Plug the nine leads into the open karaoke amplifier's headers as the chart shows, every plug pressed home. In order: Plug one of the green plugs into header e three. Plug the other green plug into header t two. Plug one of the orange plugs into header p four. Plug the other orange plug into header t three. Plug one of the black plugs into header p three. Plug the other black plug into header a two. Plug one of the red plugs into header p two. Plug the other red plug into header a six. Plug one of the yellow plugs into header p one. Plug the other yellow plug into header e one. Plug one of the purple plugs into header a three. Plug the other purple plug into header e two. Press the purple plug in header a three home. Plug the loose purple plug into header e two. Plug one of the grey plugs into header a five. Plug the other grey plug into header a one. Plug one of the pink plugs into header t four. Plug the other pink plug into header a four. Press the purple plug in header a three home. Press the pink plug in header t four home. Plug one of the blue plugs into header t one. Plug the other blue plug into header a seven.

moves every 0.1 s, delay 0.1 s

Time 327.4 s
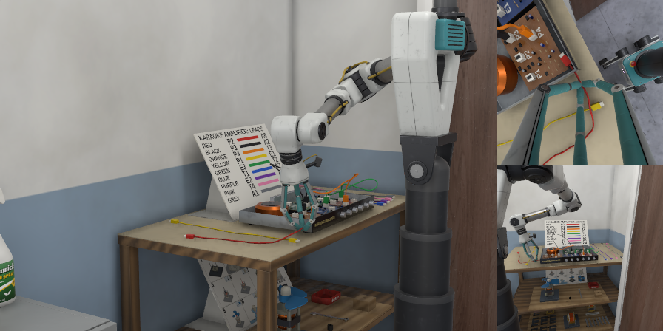C509 R541625754516595526497527404000t500497701i507506701m495504701e587527799

R505473505
R506470507
R507468508t500515494
R505467507
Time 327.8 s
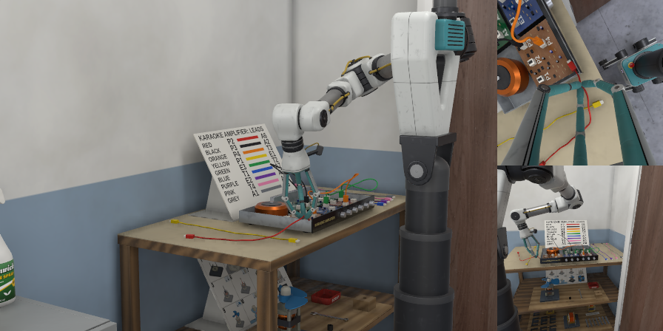C509 R542616755516595526497527404000t500497701i507506701m495503701e588523801

R504469504
R502473502
R501482500
hold
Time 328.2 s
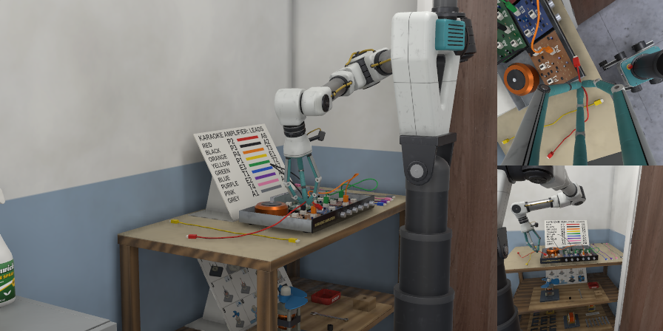C509 R543607757516595526497526404000t500497701i507506701m495503701e591517804

hold
hold
hold
hold
